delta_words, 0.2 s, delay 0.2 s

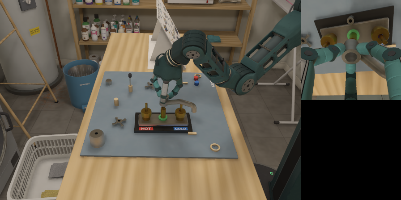R 53 544 753, -7 99 7, 76 10 -64, 22, tips 0 -18 152, 17 10 151, -18 10 152. Base. Camera 680, 0 60 80, 100 -1 0

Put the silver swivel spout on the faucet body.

R down 10 away 2 tipnear 4 cw 13 tipright 2 close 15t500525486i469484479m532481476
